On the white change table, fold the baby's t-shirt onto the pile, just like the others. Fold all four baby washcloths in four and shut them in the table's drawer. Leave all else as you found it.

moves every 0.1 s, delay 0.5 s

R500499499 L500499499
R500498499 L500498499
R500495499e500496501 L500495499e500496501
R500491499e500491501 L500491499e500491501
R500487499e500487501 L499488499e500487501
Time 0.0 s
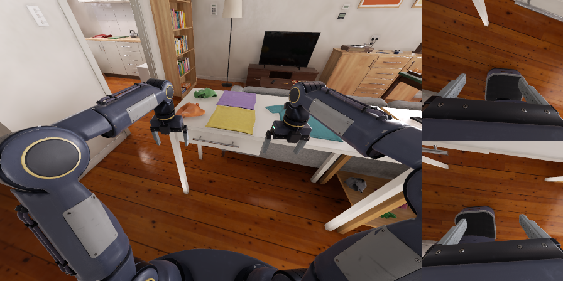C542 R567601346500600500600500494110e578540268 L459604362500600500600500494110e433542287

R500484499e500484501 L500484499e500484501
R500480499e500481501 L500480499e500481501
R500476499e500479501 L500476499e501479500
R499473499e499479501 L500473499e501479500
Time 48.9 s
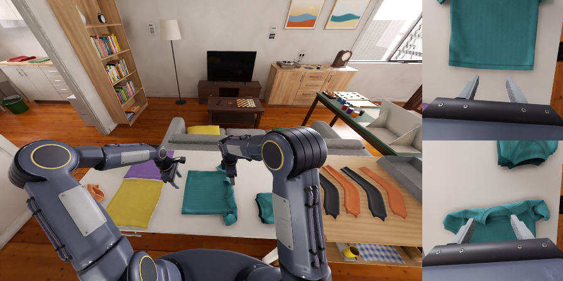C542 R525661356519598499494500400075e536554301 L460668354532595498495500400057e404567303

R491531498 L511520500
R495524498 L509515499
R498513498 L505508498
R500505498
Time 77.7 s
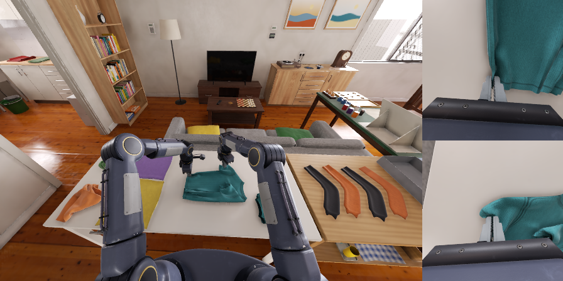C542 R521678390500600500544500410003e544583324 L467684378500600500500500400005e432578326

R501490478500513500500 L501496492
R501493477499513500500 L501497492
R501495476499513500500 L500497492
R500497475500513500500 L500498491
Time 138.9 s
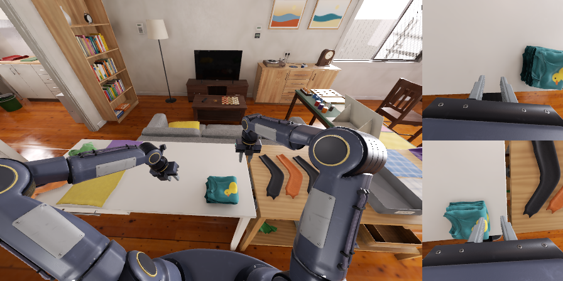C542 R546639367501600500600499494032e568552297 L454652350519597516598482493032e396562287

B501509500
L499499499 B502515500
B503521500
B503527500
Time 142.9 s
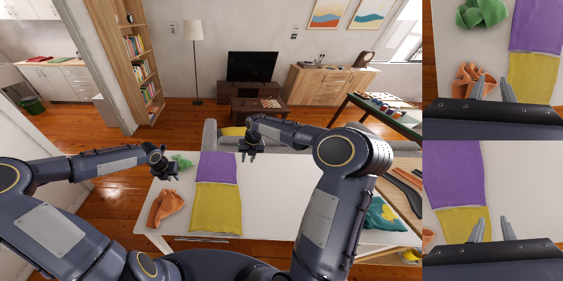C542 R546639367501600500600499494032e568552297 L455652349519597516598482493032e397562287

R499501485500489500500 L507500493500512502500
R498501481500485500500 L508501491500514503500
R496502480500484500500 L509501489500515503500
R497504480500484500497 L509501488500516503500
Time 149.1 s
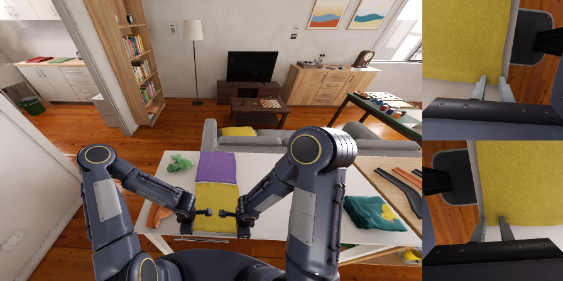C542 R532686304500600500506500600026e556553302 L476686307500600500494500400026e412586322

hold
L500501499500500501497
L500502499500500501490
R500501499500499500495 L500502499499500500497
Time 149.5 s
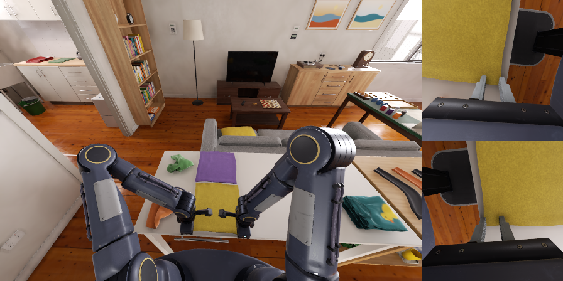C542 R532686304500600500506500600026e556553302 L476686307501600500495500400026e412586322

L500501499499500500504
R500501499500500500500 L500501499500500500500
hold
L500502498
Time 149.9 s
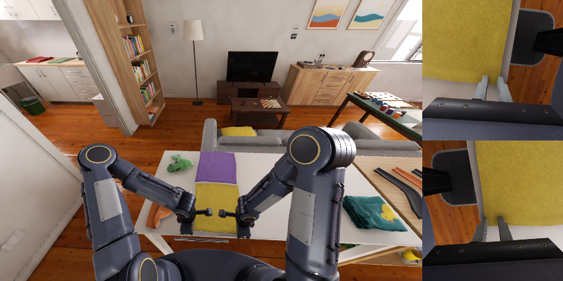C542 R532686304500600500506500600022e556553302 L476686307500600500495500400013e412586323

hold
R500502499500500500495 L500502499500500500496
L500501499
R500501499
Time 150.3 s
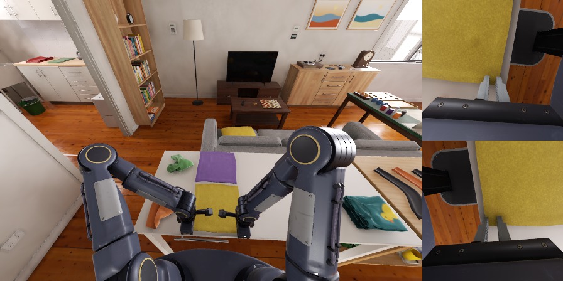C542 R532686304500600500505500600017e556553302 L476686307500600500495500400017e412586322

L500502499
hold
hold
R501501499500500500494 L500502499500500500493
R501501499500500500494 L500502499500500500493
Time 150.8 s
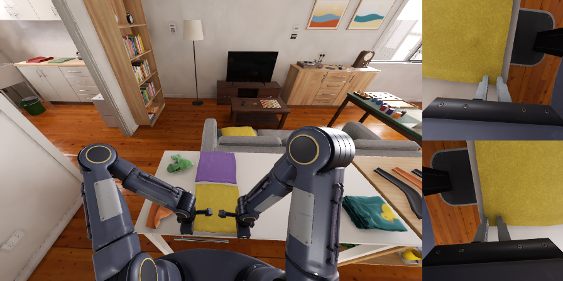C542 R532686304500600500505500600014e555553302 L476686307500600500495500400017e412586322

R501502499 L500501498500500500495
hold
L500502499
hold
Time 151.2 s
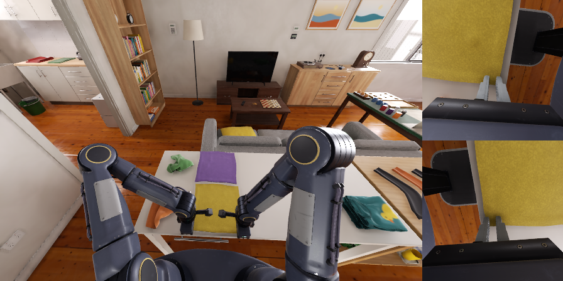C542 R532686304500600500505500600008e556553302 L476686307500600500495500400007e412586322

hold
R501501499
hold
hold
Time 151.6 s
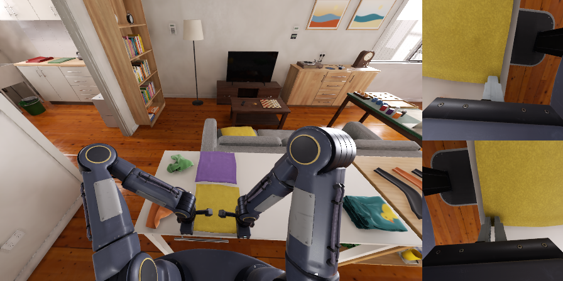C542 R532686304500600500505500600007e556553302 L477686307500600500495500400000e412586322

R501502499
hold
R501501499
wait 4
R501502499
hold
hold
R501501499
hold
hold
L500501499
R501502499
L500502499
R501501499
hold
hold
hold
R501502499
hold
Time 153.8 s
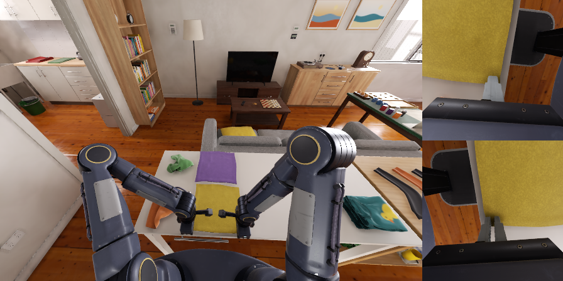C542 R532686304500600500505500600007e556553302 L477686307500600500495500400000e412586322

hold
R501501499
hold
hold
hold
R501502499
hold
R501501499
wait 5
R501502499
hold
hold
R501501499
hold
hold
hold
R501502499
hold
hold
R501501499
hold
hold
L500498499
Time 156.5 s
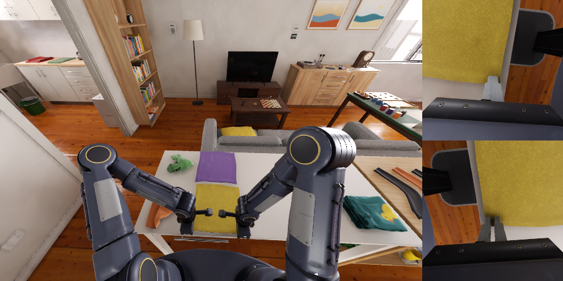C542 R532686304500600500505500600007e556553302 L477686307500600500495500400000e412586322

L500497499500500500510
L500497500500500500509
L501496501500500500527
L501496503
L501498504500500500538
L501499504
L501499503
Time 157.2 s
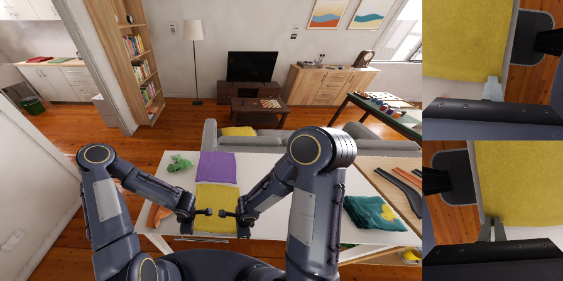C542 R532686304500600500505500600007e556553301 L476685307500600500495500400000e412585322

hold
hold
hold
L500503500
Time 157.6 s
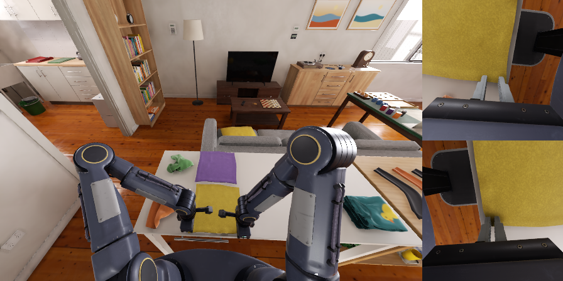C542 R532686304500600500505500600007e556553301 L477684309501600500495500400038e411584321

L500505500
L501504500
hold
hold
hold
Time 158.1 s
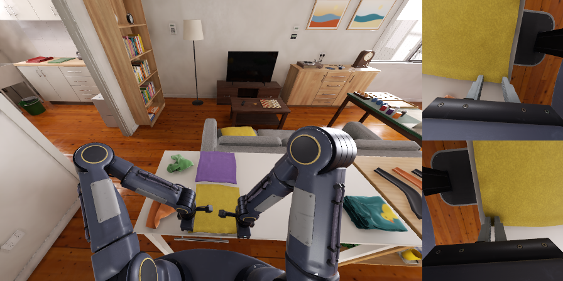C542 R532686304500600500505500600007e556553301 L477685310500600500495500400038e411584321

L500500499
L500501499
hold
L500502499
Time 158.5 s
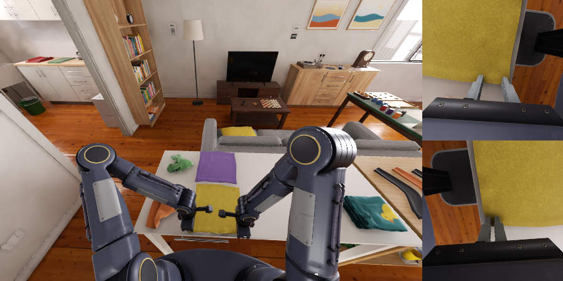C542 R532686304500600500505500600007e556553301 L477686310501600500495500400038e412585322

hold
hold
L500502499500500501495
hold
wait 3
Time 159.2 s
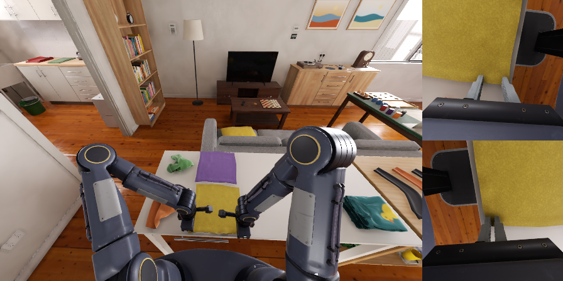C542 R532686304500600500505500600007e556553302 L477686310501600500495500400038e412585322

hold
L500502499500500500494
L500502500
hold
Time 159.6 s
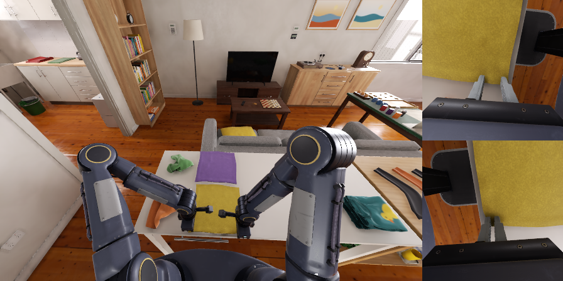C542 R532686304500600500505500600007e556553302 L477686310500600500495500400033e412585322

hold
L500502500500500500495
hold
L500502500
hold
L500501500500500500495
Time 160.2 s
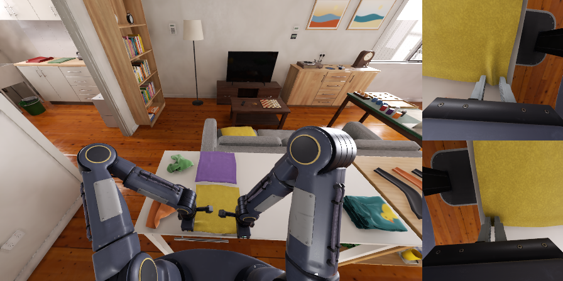C542 R532686304500600500505500600007e556553302 L477686310500600500495500400027e412585322

L500502501
hold
hold
L500502501500500500495
hold
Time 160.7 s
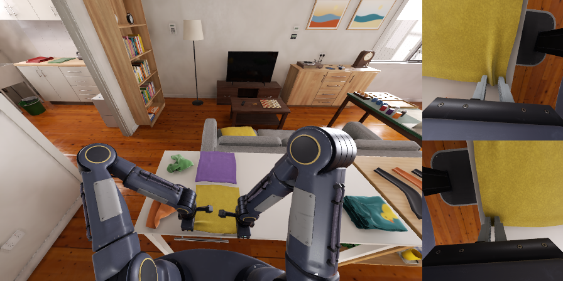C542 R532686304500600500505500600007e556553302 L477686311500600500495500400018e412585322

hold
hold
L500501501501499501494
L500502501501499501494
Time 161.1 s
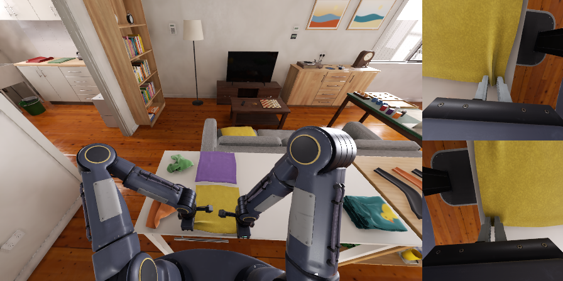C542 R532686304500600500505500600007e556553302 L477686311500600499494499400013e412586322

L500502500500500500500
hold
hold
L500502500
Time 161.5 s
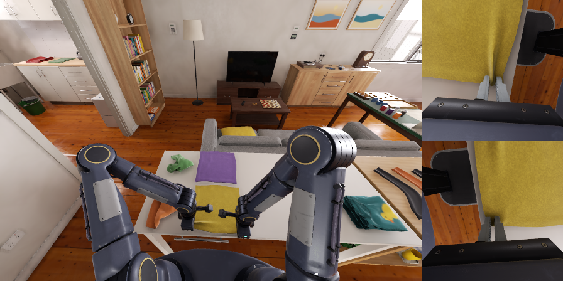C542 R532686304500600500505500600007e556553302 L477686311500600500495500400005e412585322

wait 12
L500503500
L500502500
hold
hold
hold
hold
hold
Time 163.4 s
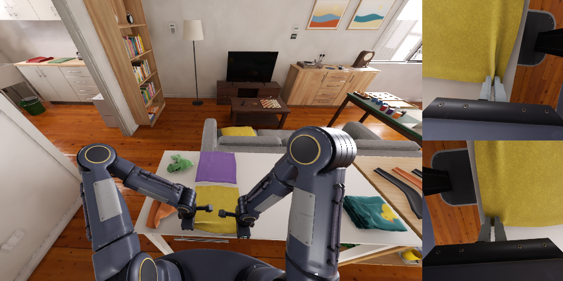C542 R532686304500600500505500600007e556553302 L477686311500600500495500400005e412585322

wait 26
L500502501
L500502502
hold
hold
hold
hold
hold
R501496499 L500496499
R501489499 L500491498
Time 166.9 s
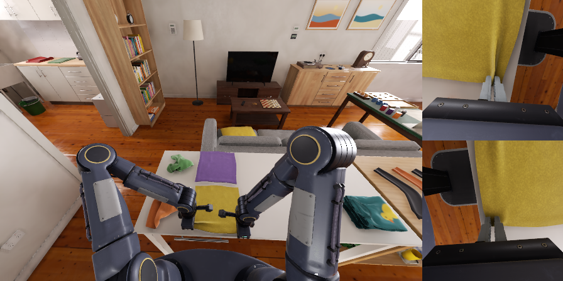C542 R532686304500600500505500600007e556553302 L477686312500600499495499400005e412585322

R501482499 L500485497
R501477499499500500500 L500480497
R501475499498500500500 L500477497499500500500
R500476499497500500500 L501478497497500500500
R500476501497500500500 L501479498497500500500e494491490
R500476502497500500500 L500480498497500501500
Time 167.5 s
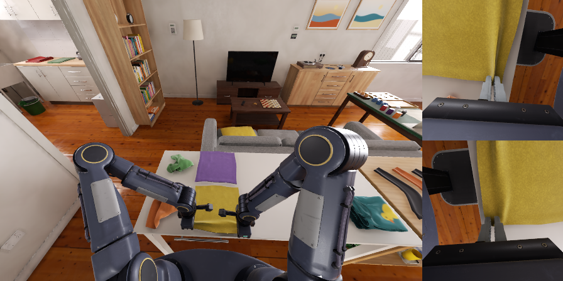C542 R532681304500600500505500600007e561550297 L477682311500600500495500400005e411582320

R500477503497500500500 L500480498497500501500
R501477503497500500500 L501480498497500500500
R501481503497500500500 L501483499497500500500
R500486502 L500488499
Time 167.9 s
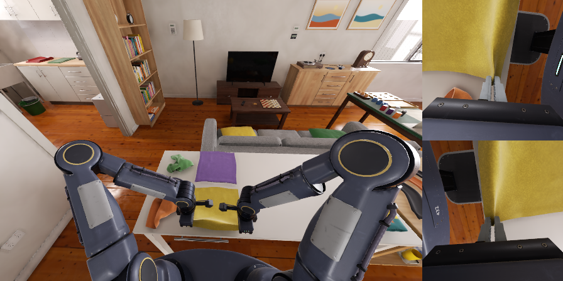C542 R532671304500600497505503600007e571547288 L477673310500600497495497400005e409576314

R500492501499500500500 L500494499
hold
hold
hold
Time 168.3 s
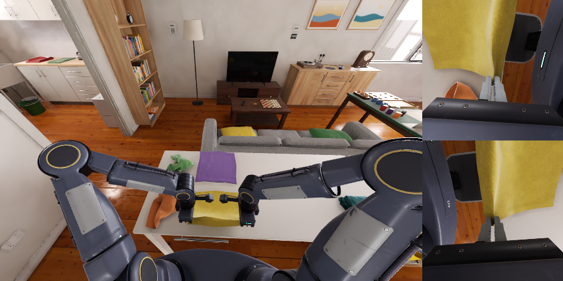C542 R532660306500600492505508600007e576544281 L477664310500600492495492400005e407571310

hold
R500501504498500500500 L500500502498500500500
R500501509496500500500 L500500506496499500500
R501502514495500501500 L500501511494499500500
R501503516494500501500 L500502513494500500500
